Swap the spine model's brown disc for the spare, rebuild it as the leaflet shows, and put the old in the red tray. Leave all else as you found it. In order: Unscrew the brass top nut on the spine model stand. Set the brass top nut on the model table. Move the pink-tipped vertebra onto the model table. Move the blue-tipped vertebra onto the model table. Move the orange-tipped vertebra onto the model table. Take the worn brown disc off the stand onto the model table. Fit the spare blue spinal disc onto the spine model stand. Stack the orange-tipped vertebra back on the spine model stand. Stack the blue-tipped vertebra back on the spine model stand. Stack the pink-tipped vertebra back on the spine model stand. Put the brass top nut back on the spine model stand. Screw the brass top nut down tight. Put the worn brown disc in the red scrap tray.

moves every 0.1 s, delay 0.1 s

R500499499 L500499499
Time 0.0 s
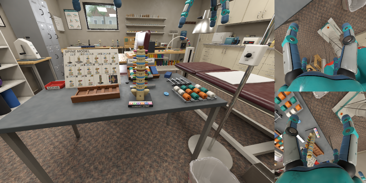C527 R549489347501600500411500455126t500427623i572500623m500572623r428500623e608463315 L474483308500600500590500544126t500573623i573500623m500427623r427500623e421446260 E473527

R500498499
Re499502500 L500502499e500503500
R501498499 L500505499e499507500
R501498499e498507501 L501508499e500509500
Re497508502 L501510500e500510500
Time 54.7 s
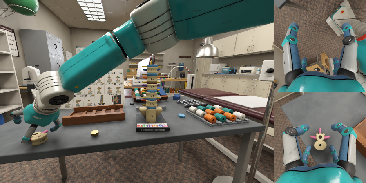C511 R414540335433566535574554541080t500455623i545500623m500548623r453500623e512472311 L410485261500600500590500544126t500573623i573500623m500427623r427500623e367453206 E473511

R525461500500507499500r503500500
R538467501500511499500
R546476501499514500500
R549479502500515500500e531475512
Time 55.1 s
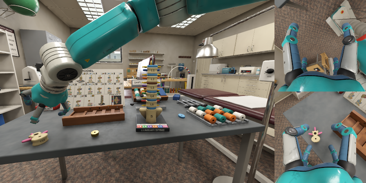C511 R428528335439566544579554529078t500455623i545500623m500546624r455500623e523457316 L410485261500600500590500544126t500573623i573500623m500427623r427500623e367453206 E473511

R550479502500515499500e530474508
R550479502500516499500e529475505
R550479502499516499500e529478504
R550480502499516499500e529477502
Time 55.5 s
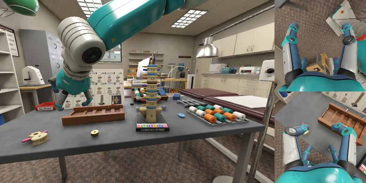C511 R450519336451567556584553510078t500455623i545500623m500546624r455500623e536446319 L410484261500600500590500544126t500573623i573500623m500427623r427500623e367453206 E473511

R550479502500515499500e530477500
R551479502500516499500e530479498
R551479502499516499500e531481497
R550479502499516499500e531482496
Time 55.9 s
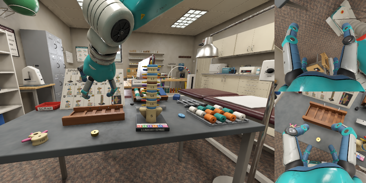C511 R475510337467567566584553488078t500455623i545500623m500546624r455500623e550437318 L410484261500600500590500544126t500573623i573500623m500427623r427500623e367453206 E473511

R550479502500516499500e532481494
R550479502500516499500e533484493
R550479502500515499500e535486492
R550478503500515499500e536488491
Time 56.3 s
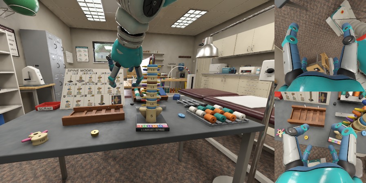C511 R497501338483568572579552469078t500455623i545500623m500546624r455500623e565430315 L410484261500600500590500544126t500573623i573500623m500427623r427500623e367453206 E473511

R549479503500516500500e536490490
R547480505499515500500e536493488
R539483508499512499500
R523489513500507499500
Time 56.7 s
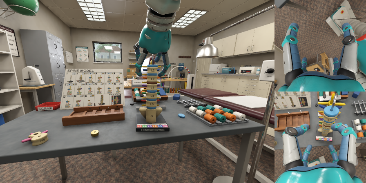C511 R516494340498569573572552454078t500455623i545500623m500546624r455500623e580427311 L410485261500600500590500544126t500573623i573500623m500427623r427500623e367453206 E473511

R509495514500504499500
R502498508
hold
hold
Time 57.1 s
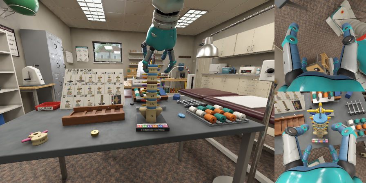C511 R517493343500569573571551452078t500455623i545500623m500546624r455500623e583428311 L410485261500600500590500544126t500573623i573500623m500427623r427500623e367453206 E473511

hold
R500499507
R499499516501499501500
R499498525
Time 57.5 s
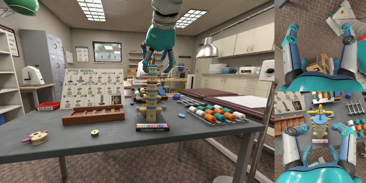C511 R517493347499568573571552453078t500455623i545500623m500546624r455500623e583429311 L410485261500600500590500544126t500573623i573500623m500427623r427500623e367453206 E473511

R500498530
R500498531501500500500
R500499527e499504503
R500498521e498501502
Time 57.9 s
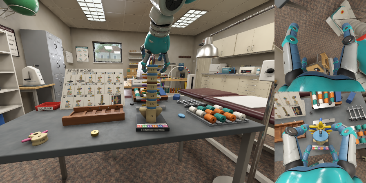C511 R517493360499568573571552453078t500455623i545500623m500546624r455500623e584432313 L410485261500600500590500544126t500573623i573500623m500427623r427500623e367453206 E473511

R499498514
R500499507
hold
hold
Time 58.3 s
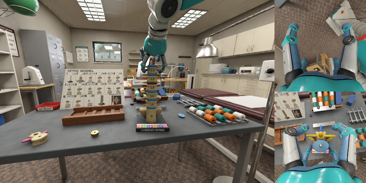C511 R516494364499568574571552453078t500455623i545500623m500546624r455500623e584433314 L410485261500600500590500544126t500573623i573500623m500427623r427500623e367453206 E473511

hold
R500499499t500508500i492500499m500492499r509500500
R501500499t500512500i488500499m500488499r512500500
Rt500512500i488500500m500488500r512500500
Rt500512500i488500500m500499500r505500500
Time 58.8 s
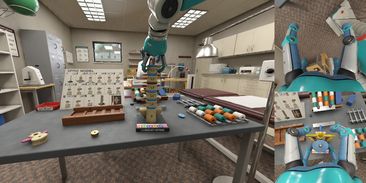C511 R517494364499568574571552453061t500465623i536500623m500539623r462500623e584433314 L410485261500600500590500544126t500573623i573500623m500427623r427500623e367453206 E473511

R500499499t500501500i499500500m500497500r503500500
Rt500501499i497500499m500492498r508500498
Rt500503498i493500497m500485497r514500497
R500497499t500506498i490500497m500483496r516500496
R500491499501500500500t500505498
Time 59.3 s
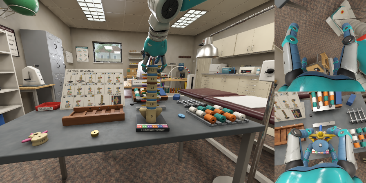C511 R517494364499568574571552453054t500471622i528500621m500538623r463500623e584433314 L410485261500600500590500544126t500573623i573500623m500427623r427500623e367453206 E473511

R501484499502500500500i496500499
R501479498502500500500
R500475498502500500500m500485497
R500474499502500500500
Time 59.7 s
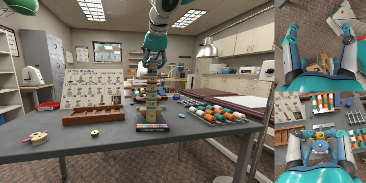C511 R516486364499566575571553455050t500475620i522500620m500538623r464500623e585431312 L410485261500600500590500544126t500573623i573500623m500427623r427500623e367453206 E473511

R501475499502500500500
R501479499
R501484499e501494494
R500490499
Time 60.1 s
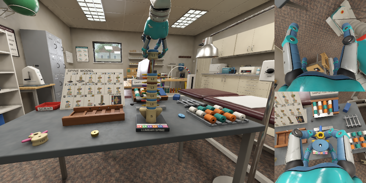C511 R517478364499564576571554456050t500475620i522500620m500538623r464500623e586428309 L410485261500600500590500544126t500573623i573500623m500427623r427500623e367453206 E473511

hold
hold
hold
hold
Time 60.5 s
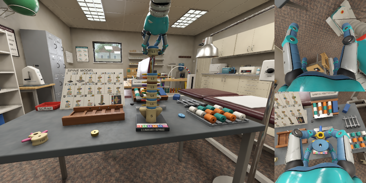C511 R517476363499564576571554456050t500475620i522500620m500538623r464500623e586427309 L410484261500600500590500544126t500573623i573500623m500427623r427500623e367453206 E473511

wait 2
R500496498
R500493498
R501489499
R499486498
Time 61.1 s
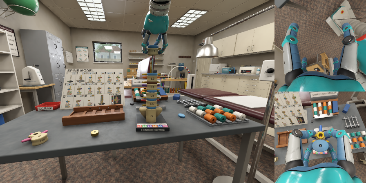C511 R517474363499564576571554456050t500475620i522500620m500538623r464500623e586427308 L410484261500600500590500544126t500573623i573500623m500427623r427500623e367453206 E473511

R488486495
R475488491
R462492487
R454497484e455489501
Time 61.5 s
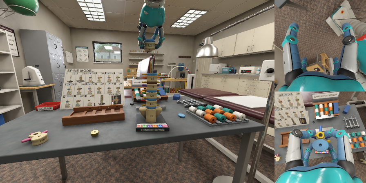C511 R509470361499564576571554456050t500475620i522500620m500538623r464500623e577424309 L410484261500600500590500544126t500573623i573500623m500427623r427500623e367453206 E473511

R451501483e451491499
R452504483500499500500e453496499
R454514483500497500500e456503501
R458523485500496501500e460508502
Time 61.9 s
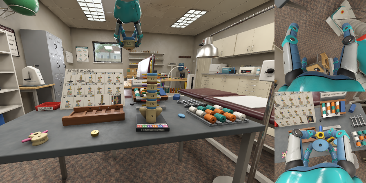C511 R488472354498565576572554456050t500475620i522500620m500538623r464500623e557422309 L410485261500600500590500544126t500573623i573500623m500427623r427500623e367453206 E473511

R464532487500495501500
R468537489500493500500
R470539490500493500500
R471540489500493500500
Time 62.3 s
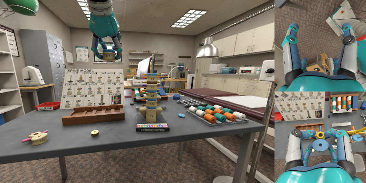C511 R472487350492565576575554462050t500475620i522500620m500538623r464500623e542429311 L410485261500600500590500544126t500573623i573500623m500427623r427500623e367453206 E473511

R471540489500493500500
R471540490500493500500e471523502
R472540490500493500500e471523500
R471539489500493501500e472527500
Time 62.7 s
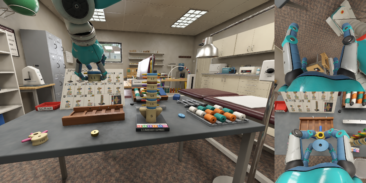C511 R457507345484565574579554471050t500475620i522500620m500538623r464500623e529439312 L410485261500600500590500544126t500573623i573500623m500427623r427500623e367453206 E473511

R471540489499493501500e473529499
R471540490499493500500
R472539490500493500500
R475539490500494500500
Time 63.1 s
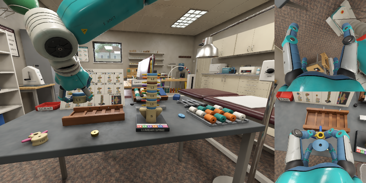C511 R444525341476565572582553479050t500475620i522500620m500538623r464500623e517453311 L410485261500600500590500544126t500573623i573500623m500427623r427500623e367453206 E473511

R481540492500495500500
R488540495500496501500
R494538497
R498536498e492525496
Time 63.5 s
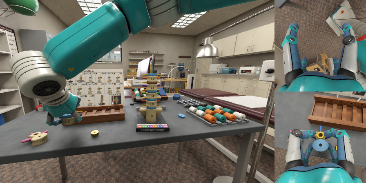C511 R438543339472565570583554483050t500475620i522500620m500538623r464500623e511467310 L410485261500600500590500544126t500573623i573500623m500427623r427500623e367453206 E473511

R500527499
R501518499
R501511500
R500507499
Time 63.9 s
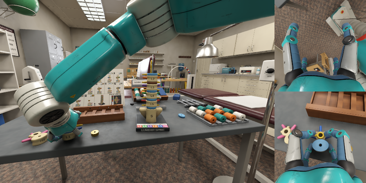C511 R438553339472565570583554483050t500475620i522500620m500538623r464500623e509474308 L410485261500600500590500544126t500573623i573500623m500427623r427500623e367453206 E473511

R500503499
hold
hold
hold
hold
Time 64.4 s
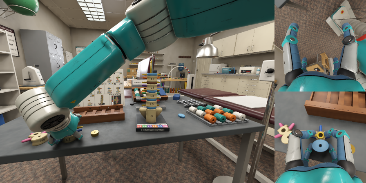C511 R437554339472565571582554483049t500475620i522500620m500537623r464500623e509475308 L410485261500600500590500544126t500573623i573500623m500427623r427500623e367453206 E473511

hold
Rt500499501i501500500m500486497
Rt500494501i506500501m500492498r508500498
Rt500486503i516500503m500501500r498500500
Rt500482502i521500503m500507500r491500500
Ri517500502m500508500r491500500
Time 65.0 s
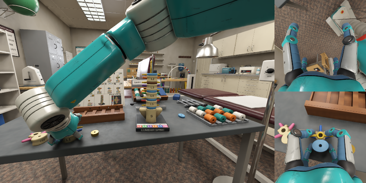C511 R438554339472565571582554483064t500462623i535500623m500540623r461500623e509475308 L410485261500600500590500544126t500573623i573500623m500427623r427500623e367453206 E473511

Rm500507500r492500500
Rm500507500
Ri502500500m500508500r494500500
R501498499r493500500
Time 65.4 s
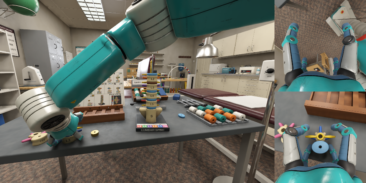C511 R437554339472565571582554483073t500455623i544500623m500542623r457500623e509475308 L410485261500600500590500544126t500573623i573500623m500427623r427500623e367453206 E473511

R501490499m500508501
R501481499m500507501
R500471500m500501500r499500500
R502465499m500497500r502500500
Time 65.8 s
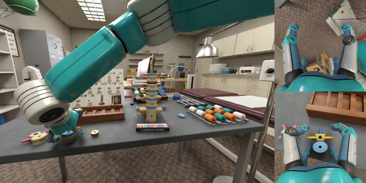C511 R438545339472565570582554483080t500455623i545500623m500549623r452500623e510469309 L410485261500600500590500544126t500573623i573500623m500427623r427500623e367453206 E473511

R509460499500501500500m500496500r503500500
R519458500500503500500e515465505
R533465501500505499500e524463508
R545474500500506499500e529469511
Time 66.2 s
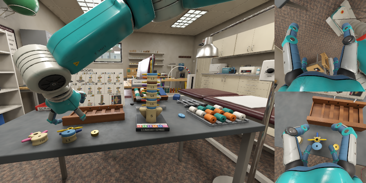C511 R446531339475565571582554480077t500455623i545500623m500546623r454500623e517455312 L410485261500600500590500544126t500573623i573500623m500427623r427500623e367453206 E473511

R549479500499506500500e532473511
R550479500499507500500
R550478500500507499500
R549479500500507499500
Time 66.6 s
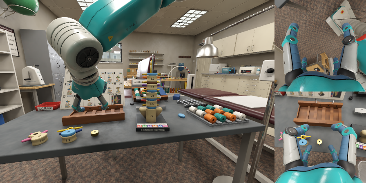C511 R470521339482566573579553471077t500455623i545500623m500546623r454500623e532443316 L410484261500600500590500544126t500573623i573500623m500427623r427500623e367453206 E473511

R549479501499507500500e537477503
R549479501499507500500
R549478500499507499500
R550479500499507499500
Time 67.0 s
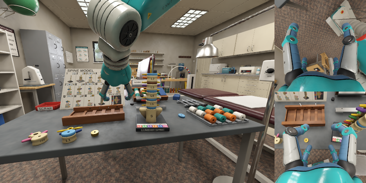C511 R492512339490567573576553462077t500455623i545500623m500546623r454500623e550434317 L410485261500600500590500544126t500573623i573500623m500427623r427500623e367453206 E473511

R549479500500506500500e544484495
R548479501500507500500e545485492
R546479502500507499500e546489491
R540482505499506499500e543494491
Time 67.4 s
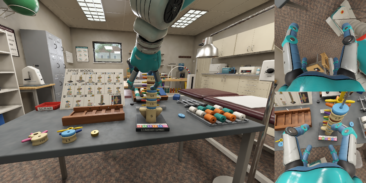C511 R512504339497567574572553455077t500455623i545500623m500546623r454500623e570428314 L410484261500600500590500544126t500573623i573500623m500427623r427500623e367453206 E473511

R525488511e530499495
R511494514e516502499
R503498510
R501499503501501500500
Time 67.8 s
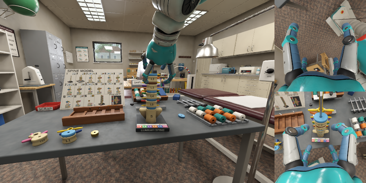C511 R517503344498568573572552453077t500455623i545500623m500546623r454500623e579429312 L410485261500600500590500544126t500573623i573500623m500427623r427500623e367453206 E473511

hold
R500498499500500500500
hold
hold
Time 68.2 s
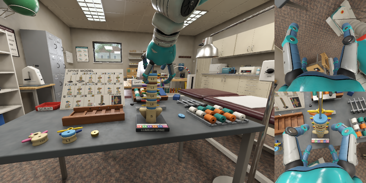C511 R517502344499568574571552453077t500455623i545500623m500546623r454500623e579429312 L410485261500600500590500544126t500573623i573500623m500427623r427500623e367453206 E473511

R500499506
R500499515
R500499525
R499498531
